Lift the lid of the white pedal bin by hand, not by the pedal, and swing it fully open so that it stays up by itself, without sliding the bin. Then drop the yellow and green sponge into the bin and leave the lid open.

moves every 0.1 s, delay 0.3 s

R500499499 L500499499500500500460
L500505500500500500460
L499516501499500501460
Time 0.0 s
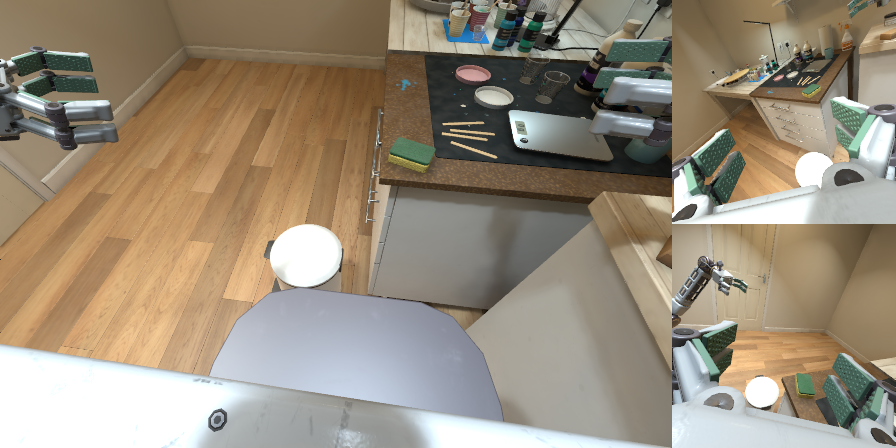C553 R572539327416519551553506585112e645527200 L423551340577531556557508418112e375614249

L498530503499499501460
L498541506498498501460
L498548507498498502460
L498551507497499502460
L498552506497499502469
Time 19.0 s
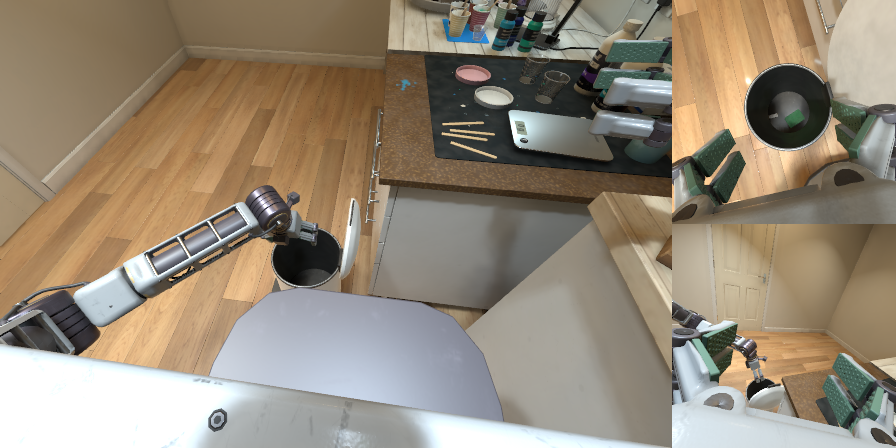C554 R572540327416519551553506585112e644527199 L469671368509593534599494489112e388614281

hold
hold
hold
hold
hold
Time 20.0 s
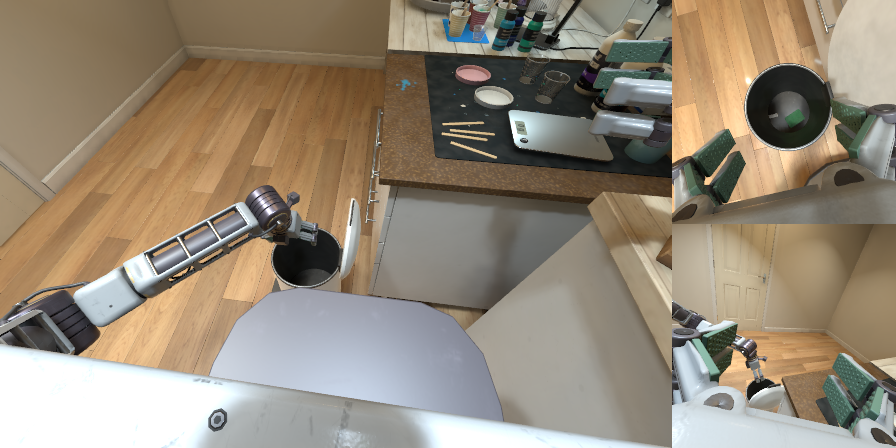C554 R572540327416519551553506585112e644527199 L469671368509593534599494489112e388614281

done
